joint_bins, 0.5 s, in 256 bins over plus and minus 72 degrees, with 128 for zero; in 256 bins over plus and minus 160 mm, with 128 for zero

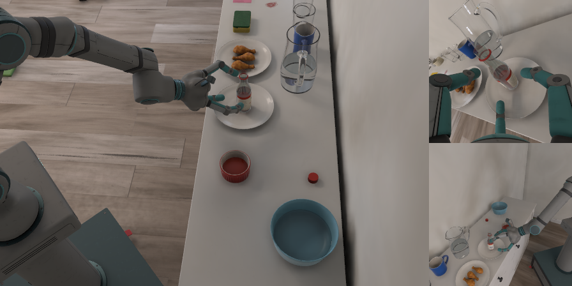R joints -7 19 24 97 48 -26 118, 732 -48 892, 84 -22 -49, -54 -35 -77, 98, tips 0 -59 179, 51 29 179, -51 29 179. Camera 190 -746 1868, 32 48 -81, 78 -62 -7

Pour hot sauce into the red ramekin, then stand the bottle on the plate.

122 103 124 153 142 127 117 135 128 128 128 128 128 128 128 128 128
